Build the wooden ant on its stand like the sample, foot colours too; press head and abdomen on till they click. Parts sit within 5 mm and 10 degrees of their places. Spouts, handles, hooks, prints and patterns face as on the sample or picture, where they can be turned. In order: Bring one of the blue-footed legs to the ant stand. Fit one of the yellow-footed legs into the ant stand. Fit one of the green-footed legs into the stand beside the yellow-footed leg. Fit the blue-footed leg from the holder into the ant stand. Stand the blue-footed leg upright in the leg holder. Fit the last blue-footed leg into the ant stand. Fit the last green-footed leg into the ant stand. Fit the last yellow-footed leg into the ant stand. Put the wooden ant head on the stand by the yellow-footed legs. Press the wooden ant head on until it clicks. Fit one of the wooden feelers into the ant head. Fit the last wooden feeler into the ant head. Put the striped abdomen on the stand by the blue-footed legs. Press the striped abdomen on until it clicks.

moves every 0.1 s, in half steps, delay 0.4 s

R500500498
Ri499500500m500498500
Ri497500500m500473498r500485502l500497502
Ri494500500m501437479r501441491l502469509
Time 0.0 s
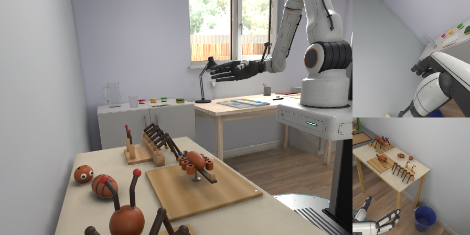C512 R563501534421514441440499580137t521485675i530648677m506649678r482650673l460647646e638413487

Ri493500499m502424446r502417458l509424494
Rm503447440r503432425l510415454
Rm502480459r502471436l506449436
Rr501495468l501487452
Rm500499491r501500493l500502483
Ri500501500r501500497l501502492
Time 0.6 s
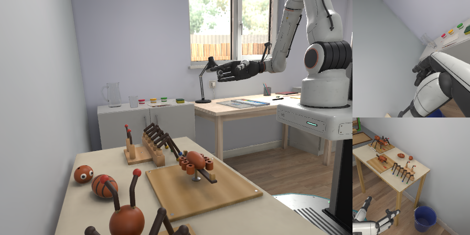C512 R564501533421514441440499580109t521484675i524647677m507582652r483586659l464606654e638413487

R496498494498498500500t500506501i500496500m500500496r500501498
R491500487496494498500t500511501i500490500
R485500479494490496500t500514501i500488500
R480502471492484493500t500513500i500489500
R475504458489480491500t500512500i500488500
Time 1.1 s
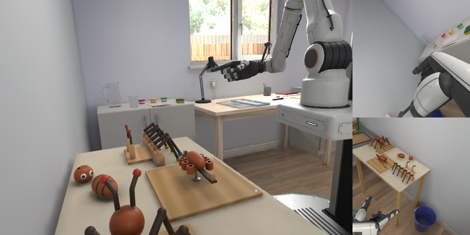C512 R564501533421514441440499580097t521484675i522643678m509562607r486556595l469555588e638413487

R471504448485476489500t500512500i500488500
R470504442483472485500t500512500i500489500
R472506442483470483500t500511500i500488500
R476508442485472481500t500510500i500488500
R478508440485472481500t500510500i500488500
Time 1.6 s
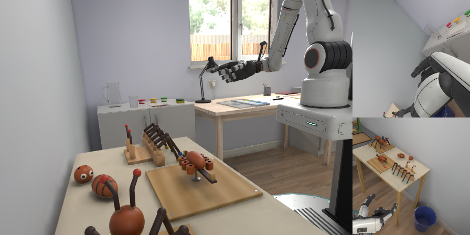C512 R560502526429513431431508572069t522504677i522626678m509562606r486557594l470556585e636413487

R482508441487474479500t500510500i500488500
R484510443488474477500t500510500i500488500
R486510443490474475500t500510500i500487500
R488510445492474473500t500510500i500488500
R492510447494476472500t500511500i500494500
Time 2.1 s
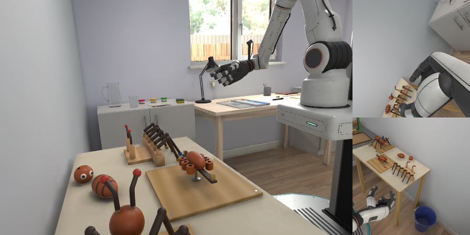C512 R553504510452510413418530549042t522521677i522606678m509562606r486557594l470556585e631412486

R493512449496478472500t500511500i500496500
R495514452496478472500t500500499i500497499
R497514452498478472500t500507498i501488497m500500497r500500498l500500498
R499514454502478470500t500502500i499500500m500500499r500500501l500499500
R501514456504478468500m500500501r500500501
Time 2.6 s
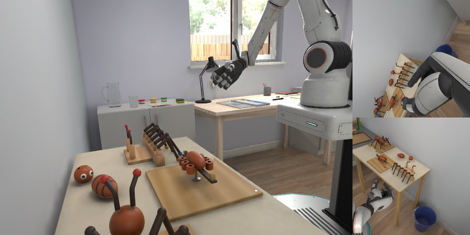C512 R551507494476510403420554525017t522537677i522588679m509562606r486557594l470556585e626412483

R503516460506480468500t499501501i499506501
R503516462508482470500t500506498i501495498m500500499r500500499l501501499
R502516464510482469500t500502500i500501500m500500499r500501500l501501500
R502514468512484469500r500501500
R502514472516484471500m500500501r500500501
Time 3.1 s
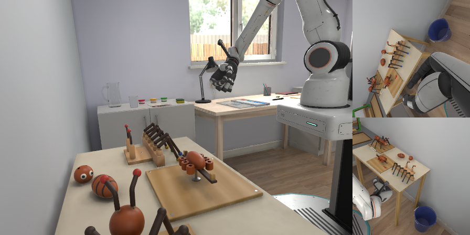C512 R551511481499512401435576510008t522544676i522584678m509562605r486557594l470555585e622412480

R502514474518484471500
R502514476520486471500
R499514480522488473500
R497512484526488476500
R495512486528488478500
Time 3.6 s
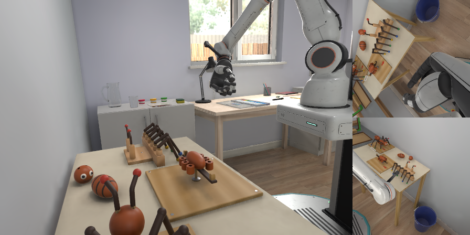C512 R553516472519520404459591510006t521546676i522585678m509562605r486558594l470556585e618412476

R493510487529490480500
R489508489531492482500
R484506493533492486500
R482504495535492488500
R478502495537494492500
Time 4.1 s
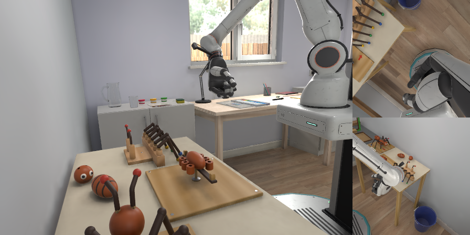C512 R553521468536533413481594528007t521546676i522586678m509562606r486557594l470556585e614412471

R474498494536496494500
R470494494536496498500
R466492494536496500500
R460488493536498504500
R457484491536498508500
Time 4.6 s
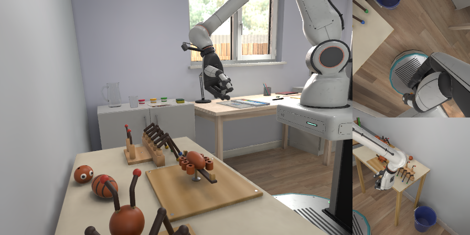C512 R549523467546553429490582556007t521546676i522586678m509562606r486557594l470556585e612411465

R455480489535498512500
R451476485535498514500
R447472480531498518500
R445468476529498520500
R446464474528498524500
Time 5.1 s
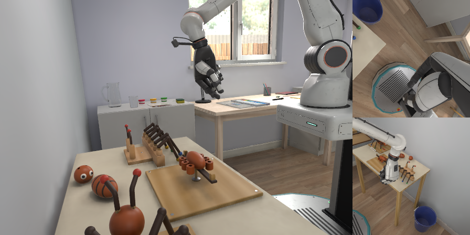C512 R538522466546575452487558580007t521546676i522586678m509562606r486557594l470556585e611411459

R442460468528498526500
R442456464524500528500
R445454460520500529500
R451456461516498527500
R460460463512498525500
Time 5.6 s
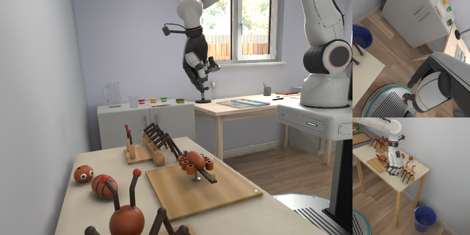C512 R522514462531593479479529593007t521546676i522586678m509562606r486557594l470556585e612411453

R472470472509498519500
R483478481505498512500
R491488489501498508500
R496494498500500504500
hold
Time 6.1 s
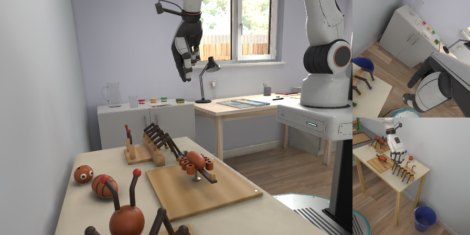C512 R506503453507600498474504596007t521546676i522586678m509562606r486557594l470556585e613411448

hold
hold
hold
hold
R504498502
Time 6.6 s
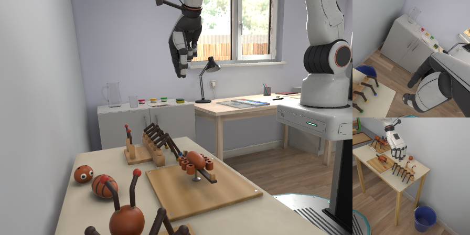C512 R503500450500600500473500596007t521546676i522586678m509562606r486557594l470556585e613411447

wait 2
R502498502
B505499500
B517498500
B532496500
B545493500
B552492500
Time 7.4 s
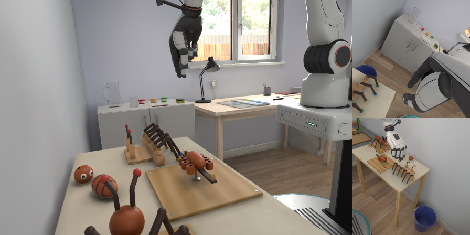C512 R503500450500600500473500596007t521546676i522586678m509562606r486557594l470556585e613411447

B552492500
B547493500
B537495501
B522497500
hold
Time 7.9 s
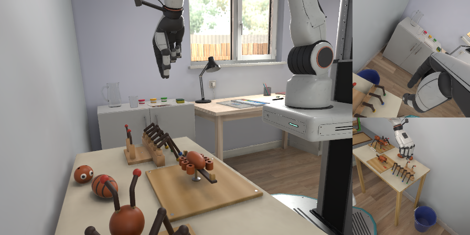C512 R485500451500600500473500596007t521546676i522586678m509562606r486557594l470556585e595411448

hold
hold
hold
hold
hold
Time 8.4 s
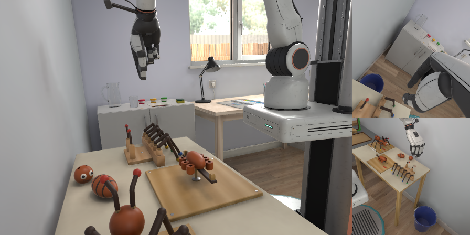C512 R468500451501600500473500596007t521546676i522586678m509562606r486557594l470556585e578411448

hold
hold
R502504502e500506500
R502518502e500518500
R502532500e500532500
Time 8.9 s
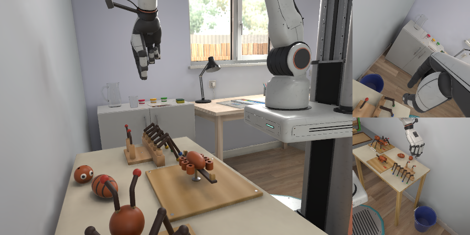C512 R468500451500600500473500596007t521546676i522586678m509562606r486557594l470556585e579411448

R502544500e498540500
R502550500e498542500
R502546502e498542500
R502542502e500542500
R502536502e500540500
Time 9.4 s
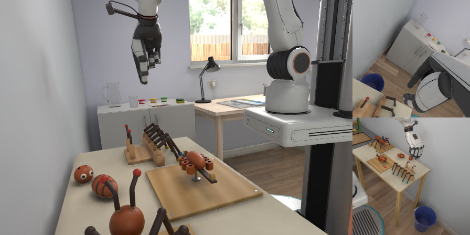C512 R468505451500600500473500596007t521546676i522586678m509562606r486557594l470556585e578414448

R502536500e500540500
R502536500e500540500
R502538502e500540500
R502538502e500540500
R502530502e502540500
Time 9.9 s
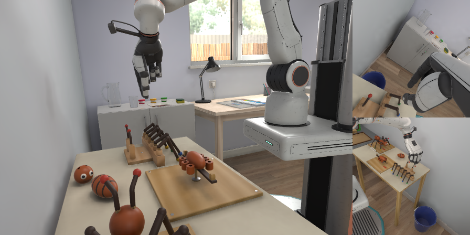C512 R468517451500600500473500596007t521546676i522586678m509562606r486557594l470556585e578426448

R502518500e504532500
hold
hold
hold
hold
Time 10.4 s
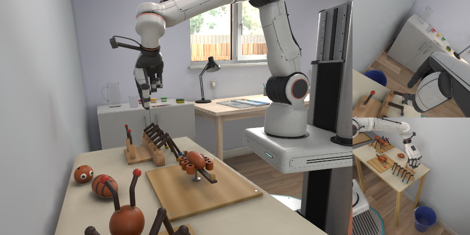C512 R468527451500600500473500596007t521546676i522586678m509562606r486557594l470556585e578437448

hold
R507494492
R511496483
R514522477500500502500
R514554475498502502500
R509576483
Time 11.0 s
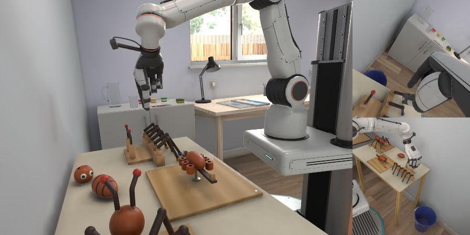C512 R468527451500600500473500596007t521546676i522586678m509562606r486557594l470556585e579439448

R504578494
R504566498500500502500
R504548500
R502532500
R502522502
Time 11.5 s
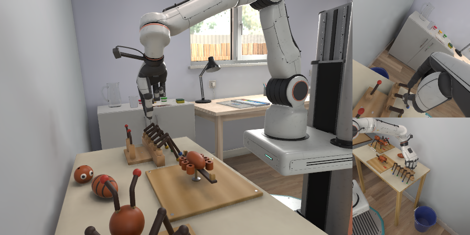C512 R471537445499600500474500597007t521546676i522586678m509562606r486557594l470556585e577439446

hold
R502502502
hold
hold
R500496500t500502500i500499500r500500499
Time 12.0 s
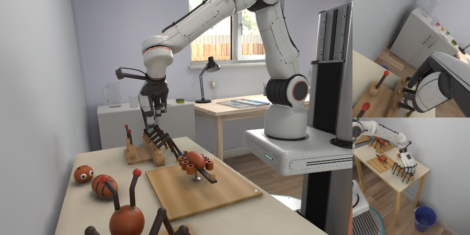C512 R471550445499600500474500596007t521546676i522586678m509562606r486557594l470556585e573441445

R500494498t500505499i500496499m500499497r500500497l500500498
Rt500505500i500496500m500499500r500500499l500499500
Ri500497500r500500501
Rt500503501i500497501m500500501l500500501
Rt500504500i501496500
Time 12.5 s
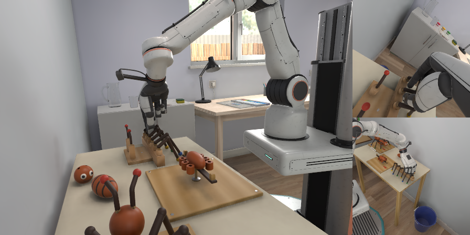C512 R471550445498600500474500596005t522547676i522585678m509562606r486557594l470556585e573441445

Rt500501499i500499499
Rt500504498i501496498m500500496r500500496l501501497
Rm500499495
Rt500505499m500500495r500500496l501501496
Ri500496499m500500495r500500496l500500496
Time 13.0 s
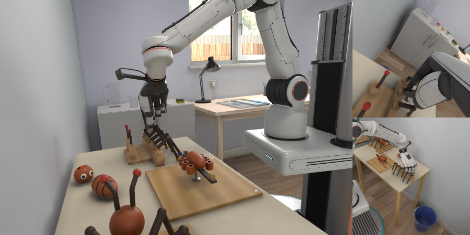C512 R471550445499600500474500596000t522552677i523581679m509562605r486557594l470555585e573441445

Rm500500495r500500496l500500497
Rm500500496r500501496l500501497
hold
R502496500t501506498i501494498m500501498r499502498
R502488500t501512496i502489496r499502498l500500499
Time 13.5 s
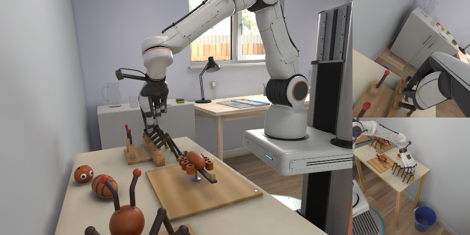C512 R471550445499600500474500596000t521552676i523581678m509562598r486557588l470557579e573441445

R500478500t502517494i503484494m500501497r499501497l500501498
R500466500500496500500m500501496r500501497l500501497
R502456498500490500500r500501497
R504456494500480500500m500500497l501501498
R505462492500472500500i502484494m500500498r500502498
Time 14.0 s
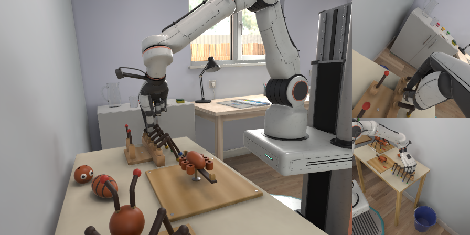C512 R471549445499600500474500597000t522553676i523580678m509563595r486559584l469558576e574441445

R507468488498466500500
R507470486498464500500
R507472484500462502500
R509474481500462502500
R511478479500464500500
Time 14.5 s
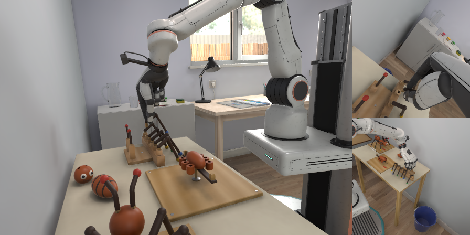C512 R471538443499600500458500591000t522554676i523580678m509564590r486561580l469560573e581438447

R510480477498464500500
R512482475498464502500
R512482475498464502500
R512484475500464500500
R512486475500464500500
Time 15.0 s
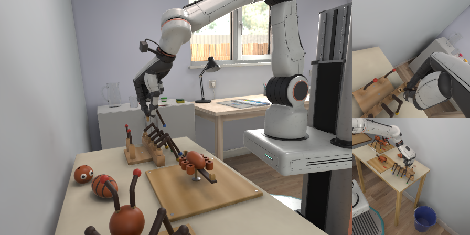C512 R473532437500600500429500570000t522554676i523580678m509564590r486561580l469560573e592435451

R512488473498464502500
R512488473496464502500
R512490473498462500500
R512490473498464500500
R512494473498464500500
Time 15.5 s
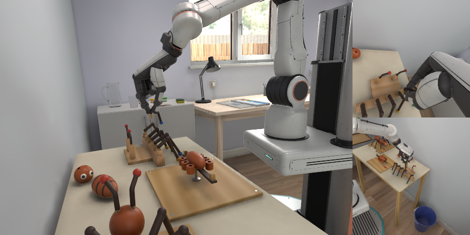C512 R476528430499600501409499541000t522554676i523580678m509564590r486561580l469560573e601434455

R512494473498464500500
R512494471498464500500
R512494471498464500500
R512494471498464500500
R512496473496464500500
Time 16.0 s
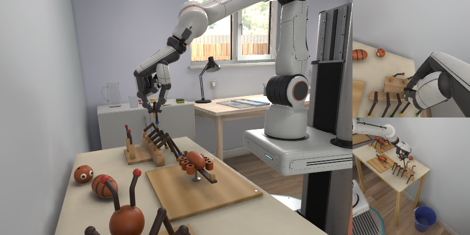C512 R479526422499600501400499507000t522554676i523580678m509564590r486561580l469560573e607434457

R512496471496462500500
R514496471498464500500
R514496471498464500500
R512498471498464500500
R512498471498464500500
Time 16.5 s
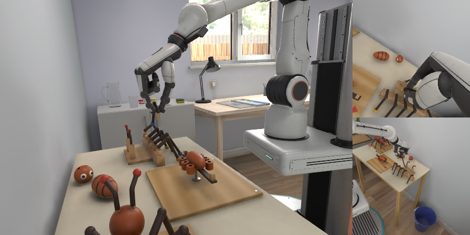C512 R483525414499600501404499473000t522554676i523580678m509564590r486561580l469560573e609434457

R512498471498462498500
R514500471496462498500
R512500469496464498500
R512500469498464498500
R514500471498464498500
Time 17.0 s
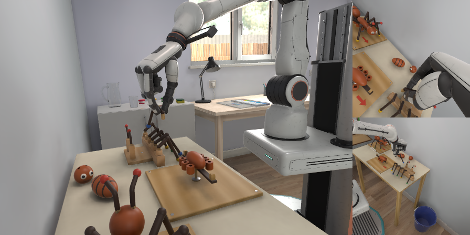C512 R486524406498600502419499441000t522554676i523580678m509564590r486561580l469560573e607434457

R514500471498464500500
R514502471498462500500
R512500471498462498500
R512502471498464498500
R512502471498464498500
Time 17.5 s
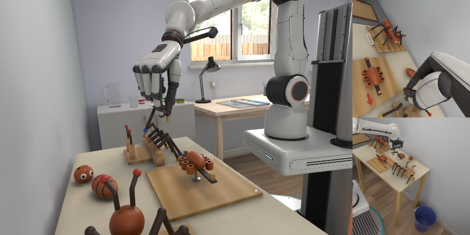C512 R489525397498600501444500417000t522554676i523580678m509564590r486561580l469560573e601434455

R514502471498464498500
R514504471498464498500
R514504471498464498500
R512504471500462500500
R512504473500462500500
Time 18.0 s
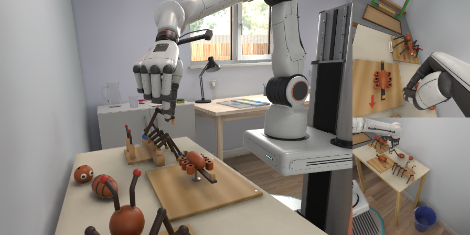C512 R492526389497600501476500403000t522554676i523580678m509564590r486561580l469560573e593435452

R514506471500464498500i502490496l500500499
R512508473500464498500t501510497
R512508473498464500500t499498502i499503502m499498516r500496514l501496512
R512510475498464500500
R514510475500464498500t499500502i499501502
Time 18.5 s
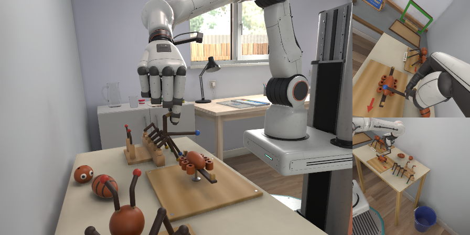C512 R496527381497600500512501401000t522559674i524574676m509564589r486561580l469560573e583437448

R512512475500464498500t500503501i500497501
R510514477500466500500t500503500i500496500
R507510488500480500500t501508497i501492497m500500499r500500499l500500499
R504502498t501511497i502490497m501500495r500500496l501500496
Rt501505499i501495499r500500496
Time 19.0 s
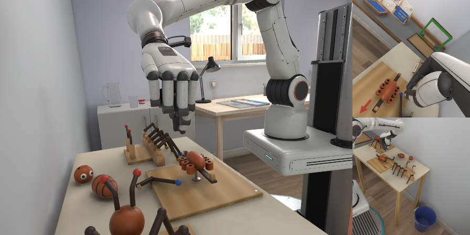C512 R499530373497600500545501411000t521557677i523578679m508562605r486557594l470556584e573441442

R502498502500500500500m500500497r500500497
R499494508500502500500t500501499i500498499
R497488514500506500500t500494499i499507500m500500503r500500502l500500502
R493486520500516500500t500488499i498513500m500500505r500500503
R493490522500524500500t500488500m500500503r500500503l500500503
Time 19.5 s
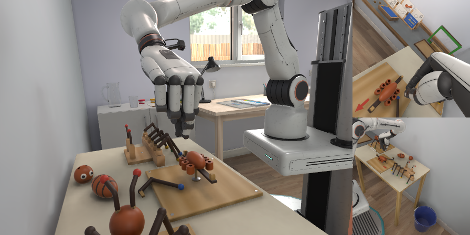C512 R500532370497600499556501417000t521559677i523576679m509562601r486557590l470556581e569444439

R495494522500530500500i499506499m500500502r500500502l500500502
R495494518500534500500
R495496516500536500500i500501500
R497496516500536502500t500501500
R497496516500536502500t500501500
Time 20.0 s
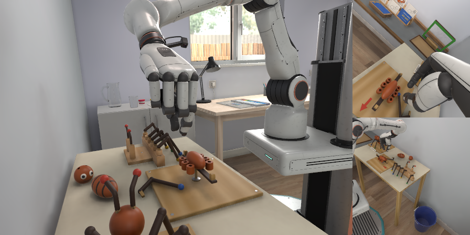C512 R498530374498600500544501410007t521547676i522587679m509562605r486557593l470556583e571442441

R495496518498538502500
R495496518498536502500
R497496516500536502500
R497498514500536500500
R497498514500536500500
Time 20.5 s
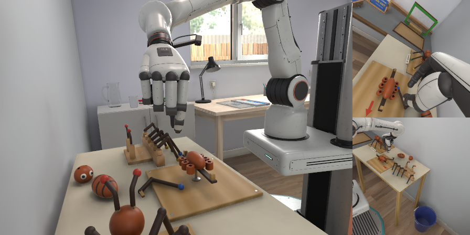C512 R496529378498600501511501401008t521546677i522588678m509562605r486557593l470556584e580438446

R495498516500536502500
R495498516500536502500
R495498516500534502500
R495498516502534502500
R497498516502536502500
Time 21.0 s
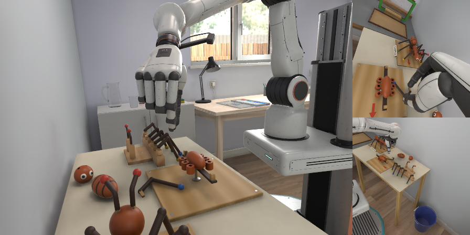C512 R495529382499600500476500403008t521546677i522588678m509562605r486557593l470556584e590436450

R497498516500536500500
R495498516500536500500
R495498514502536500500
R497498514502536502500
R495500516500536502500
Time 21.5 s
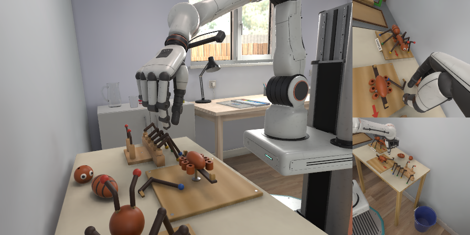C512 R493529386499600501445500417008t521546677i522588678m509562605r486557593l470556584e598435453

R495500516500536502500
R495500514502534500500
R495500514502534500500
R495500516502536500500
R497502516502536500500
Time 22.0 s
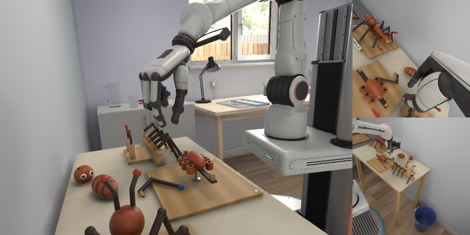C512 R491529390499600500420499440008t521546677i522588678m509562605r486557593l470556584e604434456

R497502516502536500500
R495502516502536500500
R495502516502536500500
R495504516502536500500
R495504514502536500500
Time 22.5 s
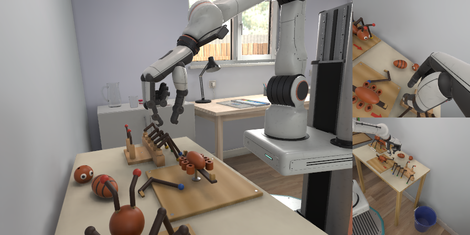C512 R490530393499600500404499470008t521546677i522588678m509562605r486557593l470556584e606434457

R495504516502538500500
R493504516502536500500
R493506514502536500500
R495506514502536498500
R497508514502536498500
